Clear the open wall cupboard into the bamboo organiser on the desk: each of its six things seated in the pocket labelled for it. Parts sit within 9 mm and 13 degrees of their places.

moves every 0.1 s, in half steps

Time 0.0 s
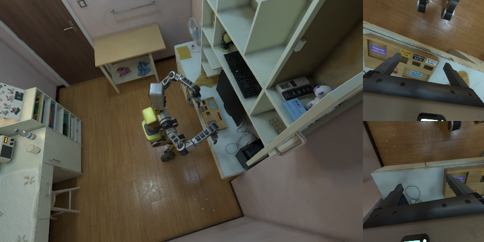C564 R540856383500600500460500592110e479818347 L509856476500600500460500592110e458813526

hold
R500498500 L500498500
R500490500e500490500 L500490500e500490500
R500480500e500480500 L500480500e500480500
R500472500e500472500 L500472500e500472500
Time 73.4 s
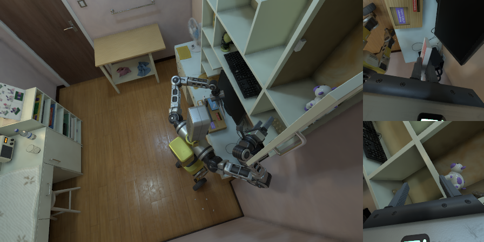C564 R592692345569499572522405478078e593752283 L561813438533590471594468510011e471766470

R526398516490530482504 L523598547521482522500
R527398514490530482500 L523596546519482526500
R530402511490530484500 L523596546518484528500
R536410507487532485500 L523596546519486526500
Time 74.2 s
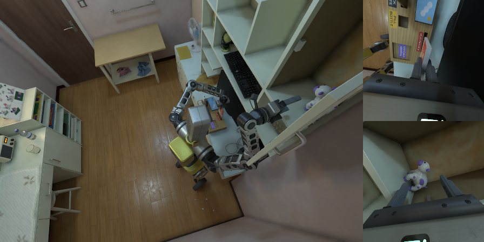C564 R609661346594502533503400496082e573726303 L570856457502600499597498526011e500775465

R580540468485522515500 L508572512504496506500
R583540482490514513500 L504540506
R573526498494508508500 L502510501
R541510501
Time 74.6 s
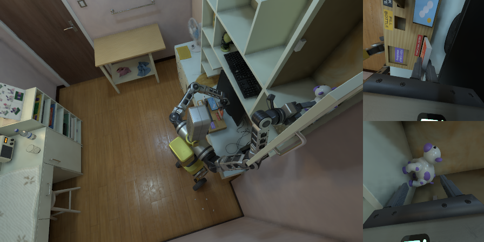C564 R626668343596512523512401503082e577728304 L570864458500600500596500527011e504780463

R513502501 L498498499
hold
hold
hold
hold
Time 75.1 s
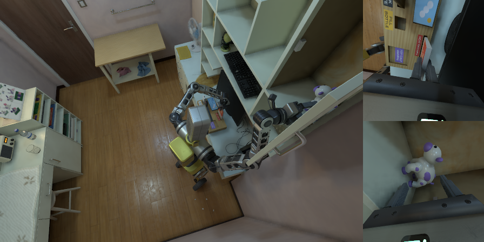C564 R626668343596512524512401503082e577729304 L570864458500600500596500527011e504780463

R522502505 L500508500502498501500
R547502512 L499516497
R559504515 L501520498
R556502516 L500522500
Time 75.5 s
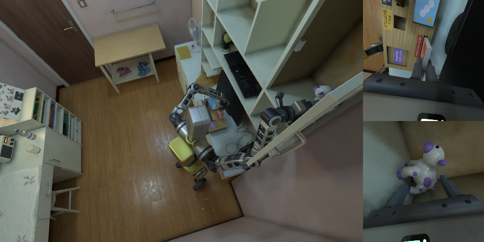C564 R634668345596512524512401503082e579729306 L570866458500600501596500528011e505781463

R549500513500500500500 L499526502
R545502512 L500532500
R540502509 L500534500
R530502507 L500534500
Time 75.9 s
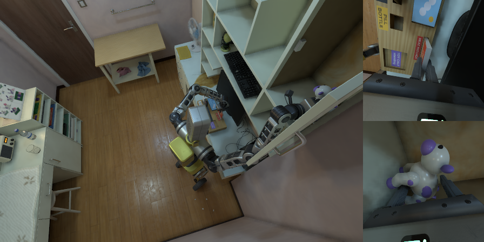C564 R645669348596512524512401503082e579729311 L570873458500600501596500528011e506785463

R514500504 L500526500
L498518499
hold
R501500498 L500502500
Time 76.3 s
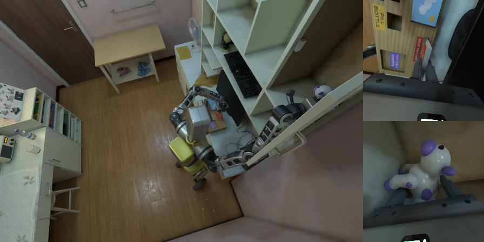C564 R646669348596512524512401503082e579729312 L570877458500600501596500528011e507788462

hold
hold
R500500500500500500478 L500500500500500500519
hold
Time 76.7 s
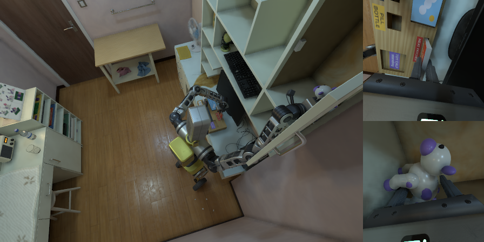C564 R647669348596512524512401503068e579729312 L570877458500600501596500528027e507788462

hold
hold
R496500500 L500494500
R481492498 L500462500
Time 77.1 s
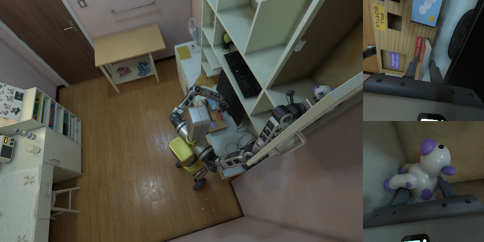C564 R646669348596512524512401503068e579729312 L570876458500600501596500528030e507787462

R459484495 L498426499499500497500
R424482494502498501500 L493404497497504492500
R401484497504494502500 L488400497494508484500
R398482513511484505500 L485406495489512475500
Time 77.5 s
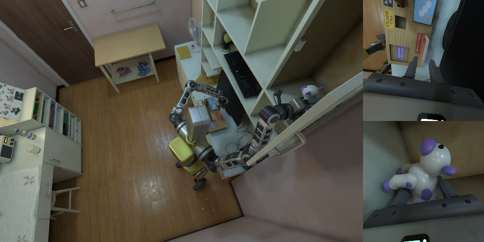C564 R629665347595513527513401501068e575727309 L568855457509600497597492524030e498777466

R403480531518474508500 L481416494487516470500
R412478539520472509500 L478422495487516470500
R420478541520470509500 L481424494487516470500e414488516
R427478540520470509500 L481424494488516468500
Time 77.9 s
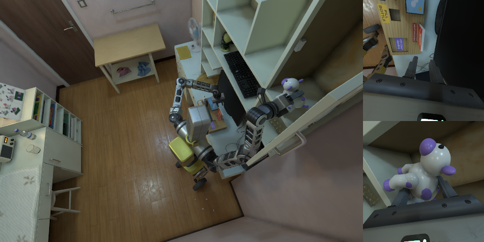C564 R612661355587513547520402491068e569723310 L564840456529595487595473515030e478773471

R434478539520470509500 L481426494488516468503
R436476539520468509500 L479426493485516469500
R436476539520468509500 L477426492485516469507
R437478538520470509500 L475424491487516470500
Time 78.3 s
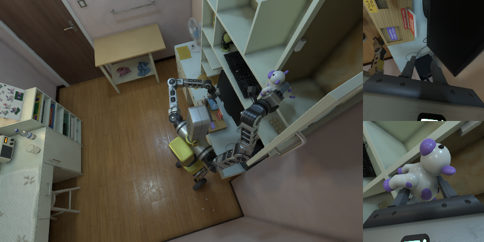C564 R595656365570510570532407481068e564721312 L559821454551581471586449506039e461775472

R440478537521470507500 L475424491487516470506
R441478539520470509500 L474422489485516469500
R443480540520470509500 L473422488485514469506
R440482541519470511500 L471418487485514469500
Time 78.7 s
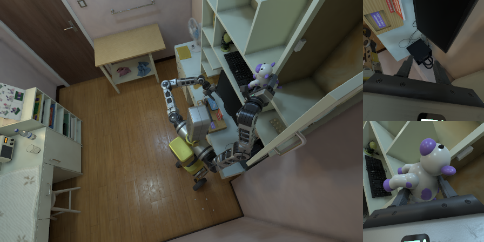C564 R584652372554503584542412476068e563720314 L554805452563566459574433504051e448779471

R442484542519470511500 L470416484485516469506
R443486544518470513500 L466416483483516468500
R445488545518470513500 L466416483483514470506
R446492548516468514500 L467416481483514470500
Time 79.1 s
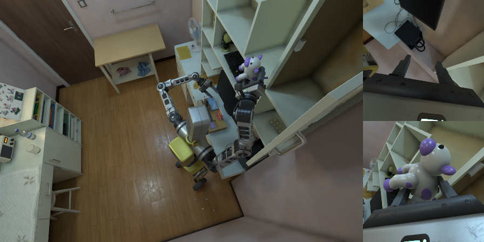C564 R569648384531493595557421476068e565721318 L545784448571542443554416506063e439783468

R447496551515468515500 L468418479483516470506
R448500553515470515500e520518538 L473424481483516470500
R451504555515470515500 L479430484483516470506
R454508558512470516500 L484436486484516471500
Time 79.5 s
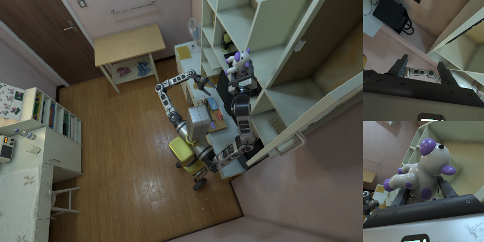C564 R558649396509485598571432483068e569725326 L540767444570517431534407512075e436784467

R457512557512470518500 L488438488485516469506e504492500
R458516560509470519500 L492442488485516469500e507494503
R461520563508468521500 L494444489483516470506
R462526564506468520500 L497450492483516470500
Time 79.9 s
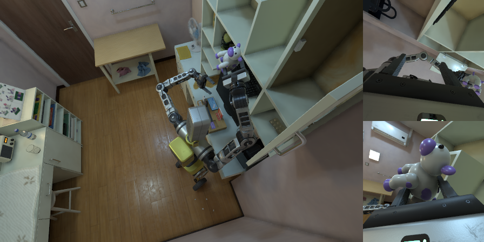C564 R548653409488478597583445498068e574731336 L538754441562493422514403520087e438784467

R469530565506470520500 L497452492485516469503
R472534566504470521500 L497452492485516469500
R474536567501470522500 L499454493484516471500
R476538564501470522500 L501458494484516471500
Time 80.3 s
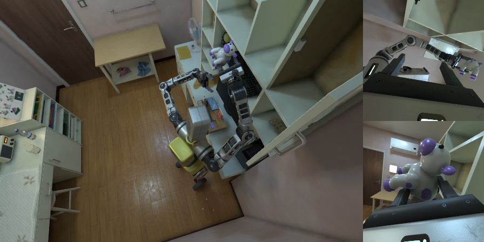C564 R542661424470472591590460517068e577739347 L537744440548471417495405531090e444784470

R476538559503470523500 L502460496485516469500
R478540554503472523500 L502460496485516469500
R479542547501472522500 L500460496485518469500
R479542537501470522500 L501460494485516469500
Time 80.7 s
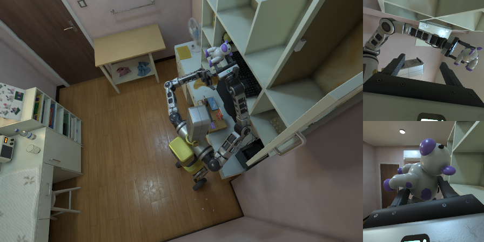C564 R537670436456465583590475537068e578751358 L538735439527452417478413543090e454785473

R481542529500470524500 L501460494485516469500e550498507
R482544516500472524500 L501458494485516469500
R484546502500474524500e505572533 L501456494486516472500
R486548476499474526500e514580522 L500456491486516472500
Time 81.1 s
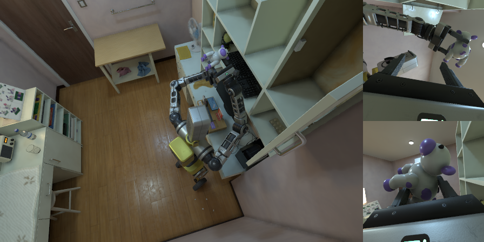C564 R533680438447455572583492556068e580765367 L538725437505439421465425555090e466784474

R491550452498474528500e529582504 L497452488485516469500
R494556430498476528500 L496446479486516472500
R498562422499478526500 L495446472488514477500
R502568446499480522500 L496466479493508486500
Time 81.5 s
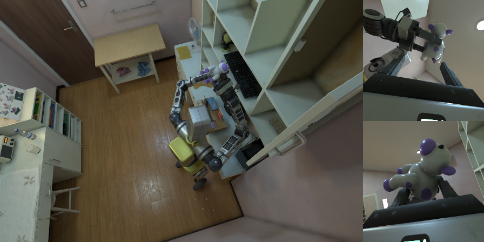C564 R533693423446444563571509570068e587785366 L537714432483433427458438566090e480783472

R505566480499486517500 L498488495
R503542499499492508500
hold
L499500497
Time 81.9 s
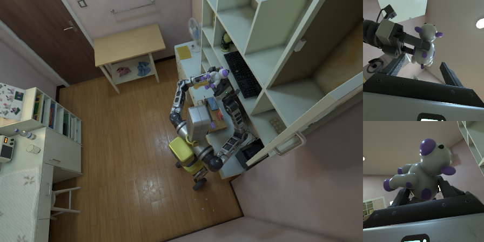C564 R533701421446441560567514573068e587797365 L537714433483433428458439567090e482783472

hold
B500500501
B500500510
B501500525
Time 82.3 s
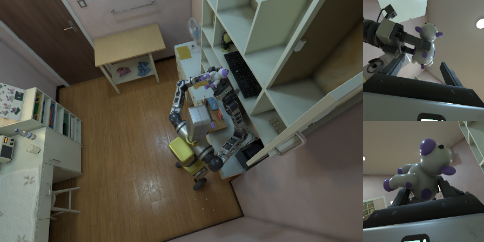C564 R532701422445441559565514575068e587797366 L535714433485433427457438566090e480783472

L497500501 B502500542
R496500505 B502500554
B502500561
R496498498 L498500499 B502500562
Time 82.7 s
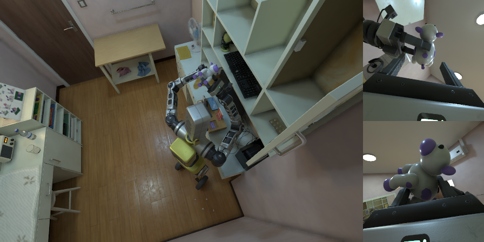C564 R521701428437441550554514583068e583797382 L523714440495433426447439559090e461783469

L498500499 B502500558
B501500547
B501500532
L503500497 B500500515
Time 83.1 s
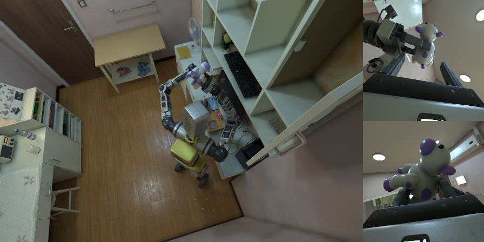C564 R508700432430441540540513590068e578796395 L508714444507433426439438550090e444783464

R504500500 L505500498
hold
hold
hold
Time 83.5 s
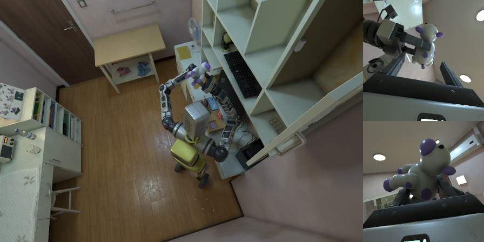C564 R509701432430441540540514590068e578797395 L509714443507433426439438550090e444783464

L501478478
L504458456501498503497
L506450448
L504452451501498503500
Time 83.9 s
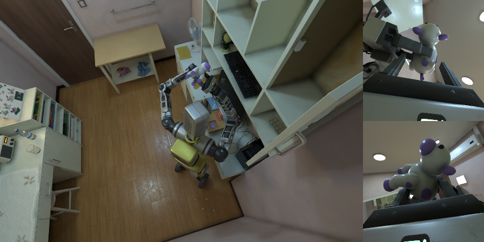C564 R509701432430441540540514590068e578797395 L510705434508434426439437549087e444779463

L505460460
L502470470502500501500
L501484483
hold
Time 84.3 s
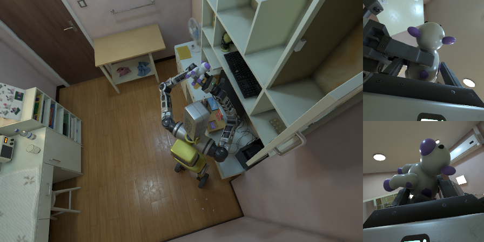C564 R509701432430441540540514590068e578797395 L510700429509435425440437548087e446776463

hold
L500500500500500500474
hold
hold
hold
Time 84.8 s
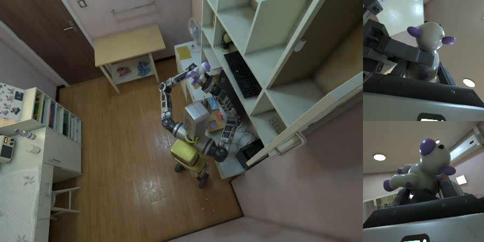C564 R509701432430441540540513590068e578797395 L510700429509435425440437548068e446776463

R500500500500500500512
L500502500500500500492
hold
hold
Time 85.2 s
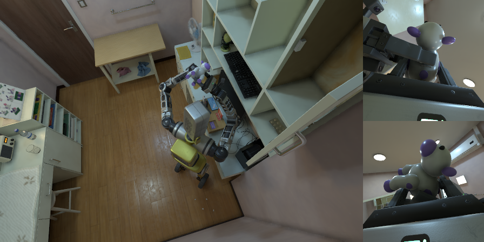C564 R509701432430441540540513590080e578797395 L510700429509435425440436548068e446776463

R503504497 L500498500
R530524483
R559546467
R572554458
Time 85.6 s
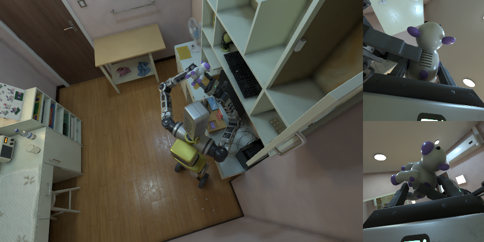C564 R515706428430441540541514590080e583803392 L510700429509435425440437548068e446776463

R568544452501496503500 L500502500
R542490445502484510500 L496520509502498496500
R517436442503472517500 L494544519503496493500e490518502
R502410442504468520500 L491572520507496484500e488530503
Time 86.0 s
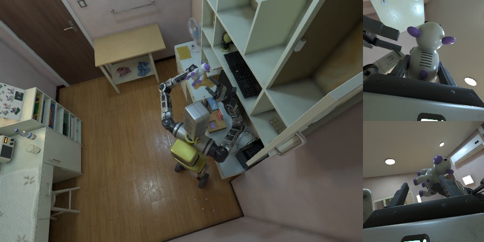C564 R526704416430436531529515595080e587807388 L510705431508435424437437547068e444778463

R499406443504470520500 L491594509511494474500e496540505
R501406444504470520500 L495602498513494471500
R501406444504468520500 L497604492517494472500
R501406444504468520500 L501606492520492474500
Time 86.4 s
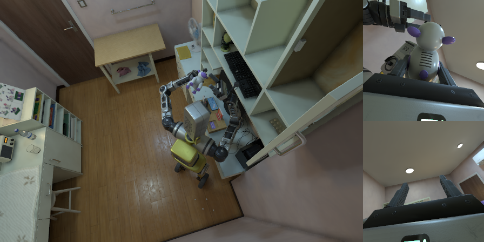C564 R526683404435425513503514599080e581794394 L508727432500442418424447537068e444788464

R504406443504468520500 L507608490524492476500e508528501
R508408442503468519500 L516606488526494481500e511524500
R514408440501468518497 L523606488527494484500e517520501
R519410438499468517497 L525606487528494486500e515520500
